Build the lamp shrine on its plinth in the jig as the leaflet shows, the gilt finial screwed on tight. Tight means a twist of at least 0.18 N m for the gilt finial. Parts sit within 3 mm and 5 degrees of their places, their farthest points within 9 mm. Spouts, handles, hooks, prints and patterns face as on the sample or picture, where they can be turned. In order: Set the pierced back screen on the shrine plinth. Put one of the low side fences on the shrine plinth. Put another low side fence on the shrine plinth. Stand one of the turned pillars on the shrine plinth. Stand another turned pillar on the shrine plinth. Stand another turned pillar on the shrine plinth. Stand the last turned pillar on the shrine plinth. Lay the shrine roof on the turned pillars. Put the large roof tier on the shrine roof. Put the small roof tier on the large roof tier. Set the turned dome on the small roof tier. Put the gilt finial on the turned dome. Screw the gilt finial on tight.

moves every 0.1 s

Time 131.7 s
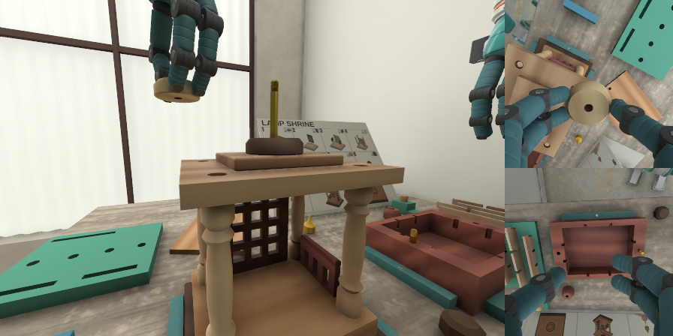C508 R590492318500600500407500464045t500468645i512530646m488530646e633448257 L482479305499600500431499572037t500528645i512474646m488474646e413438284

L546483489
L544487490
L539491491500501499500
L526500494
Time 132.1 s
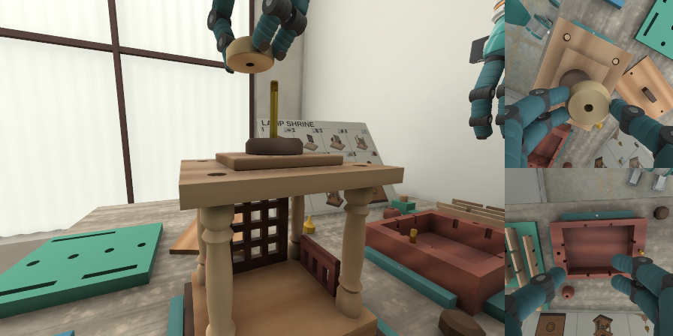C508 R590492318500600500407500464045t500468645i512530646m488530646e632448257 L501473300498600500432499573037t500528645i512474646m488474646e431433287

L513507497
L504507499
L501502500
hold
hold
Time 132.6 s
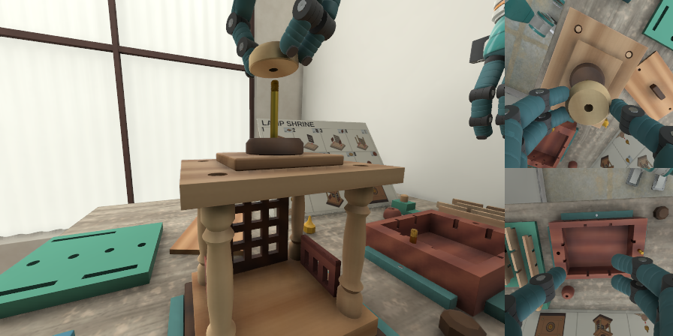C508 R590492318500600500407500464045t500468645i512530646m488530646e633448257 L505475299499600500432500573037t500528645i512474646m488474646e434433288

L501503499
L501506499
L500506500
L500504500
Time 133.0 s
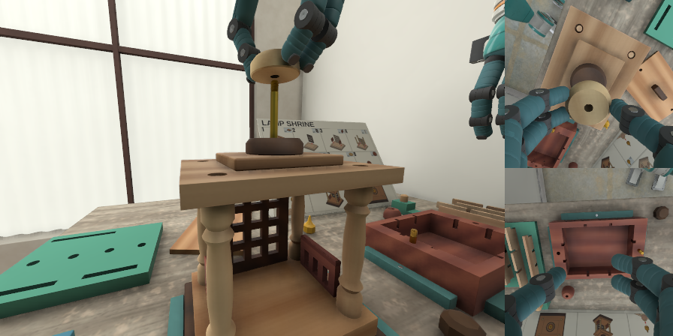C508 R590492318500600500407500464045t500468645i512530646m488530646e632448257 L505477299499600500432499573037t500528645i512474646m488474646e434434288

L500505500
L500506500
L500504500
hold
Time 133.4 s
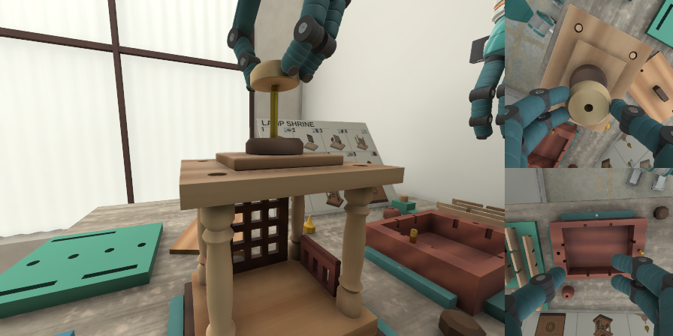C508 R590492318500600500407500464045t500468645i512530646m488530646e633448257 L505479299499600500432500573037t500528645i512474646m488474646e434435289

hold
L500510500
L500521500
L500524500
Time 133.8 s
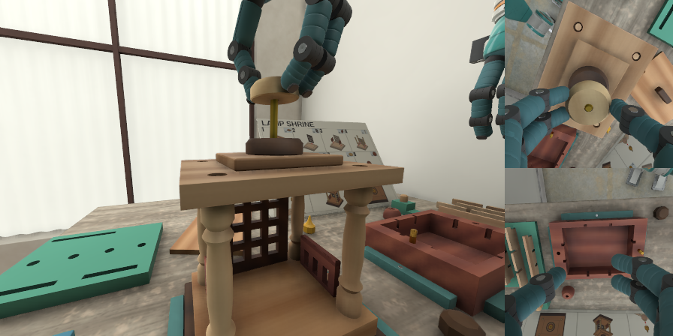C508 R590492318500600500407500464045t500468645i512530646m488530646e632448257 L505484299499600500432499573037t500528645i512474646m488474646e433437289

L500522500
L500517500
L500511500
L500505500
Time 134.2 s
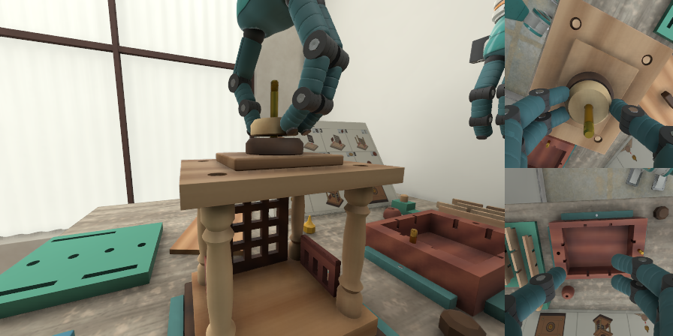C508 R590492318500600500407500464045t500468645i512530646m488530646e633448257 L505491299499600500432500573037t500528645i512474646m488474646e432441291

hold
hold
R500507510 Lt500491498i500507499m500506499
R501515521 Lt500499500i500501500m500501500
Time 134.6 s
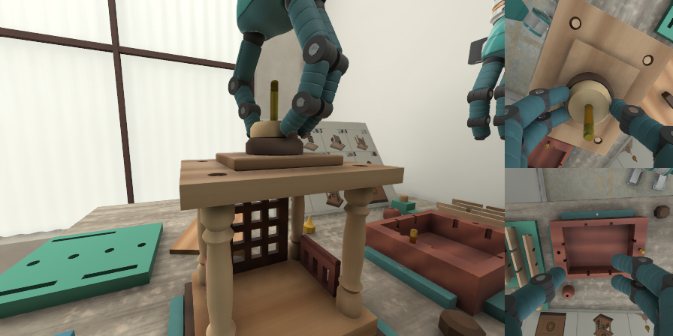C508 R590493319500600500407500464045t500468645i512530646m488530646e632449259 L505492299499600500432499573037t500528645i512473646m488474646e432441291

R501523532 L500500501500499500500t500502500i500499500m500499500
R501528538 Lt500503500i500497500m500497500
R501530540 L500499501t500503500i500496500m500496500
R502529540 L499497500t500506500i500492500m500492500
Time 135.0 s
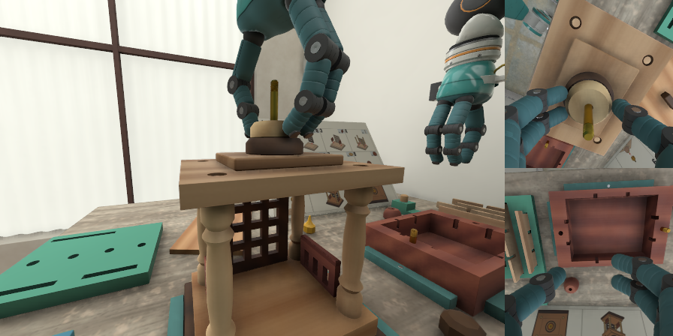C508 R590504335500600499407500465045t500468645i512530646m488530646e628459271 L505491299499600500431499573044t500532645i512470647m488471647e432441291

R502530540501500500500 L497487498t500505500i500494500
R501531540 L491479495
R501531540501500500500 L476483489
R501530539e478516524 L460492485e461494488
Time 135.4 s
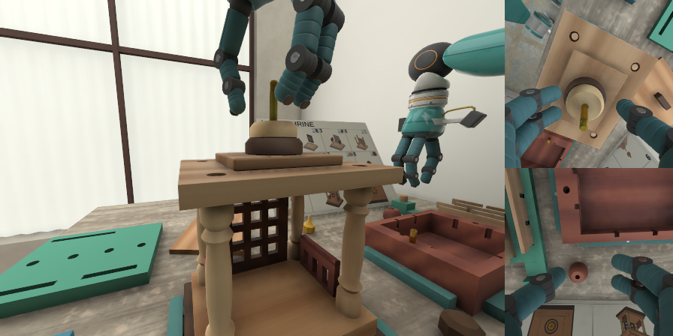C508 R591516350500600499407499465045t500468645i512530646m488530646e620469284 L502485297499600500431499573054t500536645i512465647m488465647e427438289

R500529534501500500500 L452501492
R500527529 L451507502
R501524520 L453511512
R501517510 L455512519
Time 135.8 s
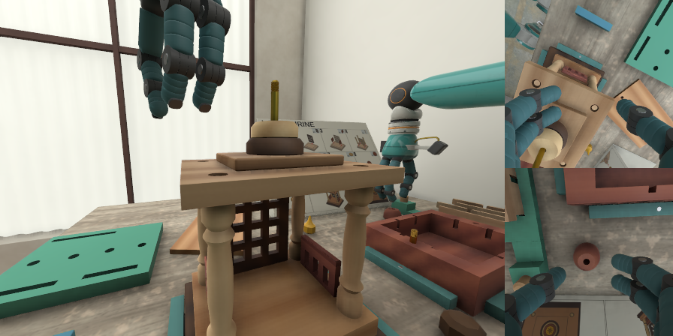C508 R592530364500600499407499464045t500468645i512530646m488530646e611475292 L479487297500600500431500573054t500536645i512465647m488465647e407441282

R501508503 L455513522500501500500
L456514522
L459514521
L464512519
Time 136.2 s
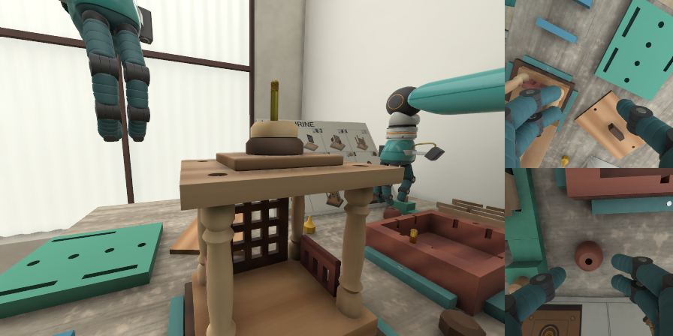C508 R592532365500600500407500464045t500468645i512530646m488530646e611476292 L460493306500600500432500573054t500536645i512465647m488465647e393447276

L473509515
L483506510
L492503504
L498501501
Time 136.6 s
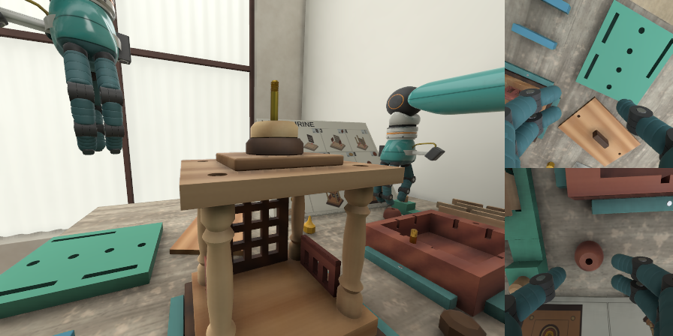C508 R592532365500600500407500464045t500468645i512530646m488530646e611476292 L451496311500600500432500573054t500536645i512465647m488465647e389449272

hold
hold
R501513499
R501524499
R501525499
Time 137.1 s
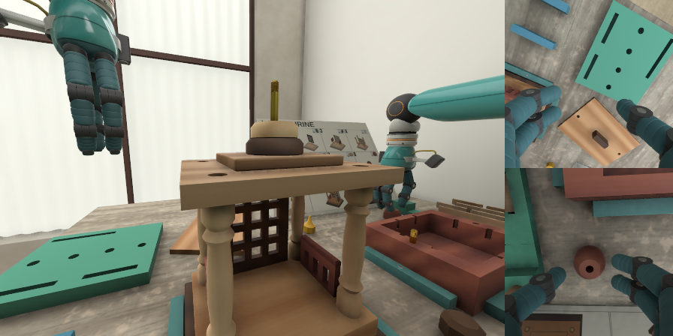C508 R592537365500600500407500464045t500468645i512530646m488530646e611478292 L451496311499600500432500573054t500536645i512465647m488465647e389449272

R501518500
R500510500
hold
hold
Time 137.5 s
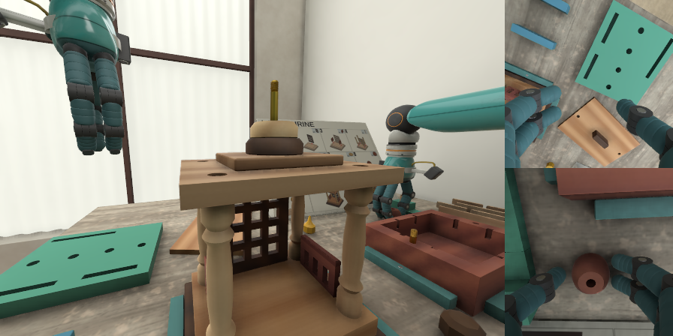C508 R592542364500600500407500464045t500468645i512530646m488530646e611480292 L451496311499600500432500573054t500536645i512465647m488465647e389449272

hold
Rt500505500i500495500m500495500
hold
Rt500505500
Rt500505500i500496500m500496500
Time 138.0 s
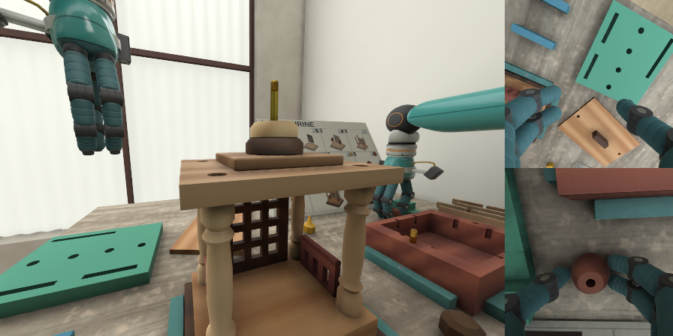C508 R592542364500600500407500464036t500473645i512526646m488526646e611480292 L451496311499600500432500573054t500536645i512465647m488465647e389449272

Rt500505500i500496500m500496500
Rt500499500i500496500m500495500
Rt500503499i500498499m500498499
Rt500510497i500494498m500494498
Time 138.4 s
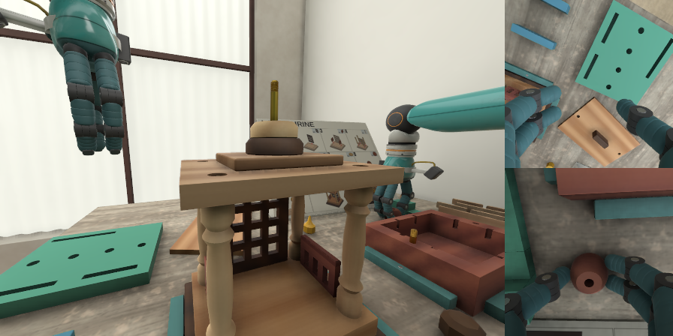C508 R592542364500600500407500464033t500474646i512523647m488523647e611480292 L451496311499600500432500573054t500536645i512465647m488465647e389449272

Rt500517494i500491497m500491497
Rt500517494i500489497m500489497
R500499500i500488497m500488497
R500497500
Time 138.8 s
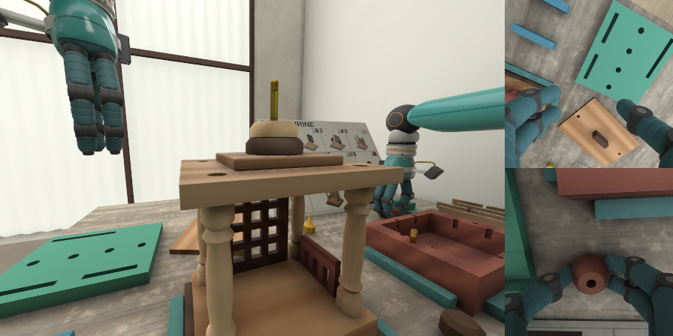C508 R592542364500600500407500464030t500477645i512523646m488524646e611480292 L451496311499600500432500573054t500536645i512465647m488465647e389449272

R499489500
R499478499
R494467495
R486460489500498500500
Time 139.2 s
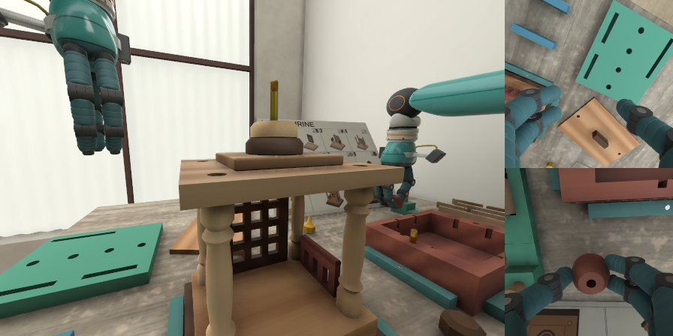C508 R590531363500600500407500464030t500476645i512523646m488524646e612477291 L451496311499600500432500573054t500536645i512465647m488465647e389449272

R478459483500496500500e507480496
R472463478500495500500
R469467475499494500500
R467470474499494501500
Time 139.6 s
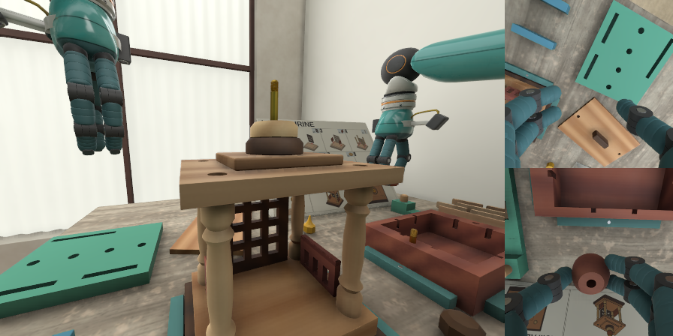C508 R579516355500600500409500458030t500476645i512523646m488524646e615469289 L451496311499600500432500573054t500536645i512465647m488465647e389449272

R466472474499494501500
R465473473499494500500
R464474473499494500500e495484503
R463475473500494500500e494481504
